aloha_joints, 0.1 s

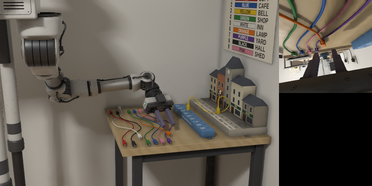R joints -89 56 86 93 -108 -81 -103, 684 145 43, 20 -79 -59, 97 24 0, 32. Torso joints 683. Base. Camera 318 -1146 517, 19 95 -25, 98 -19 0
[-1.559, 0.969, 1.500, 1.627, -1.886, -1.409, -1.799, 0.29, 0.683, 0.000, 0.000, 0.000]

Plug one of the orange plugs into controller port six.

[-1.557, 0.968, 1.504, 1.625, -1.880, -1.407, -1.797, 0.17, 0.683, 0.000, 0.000, 0.000]
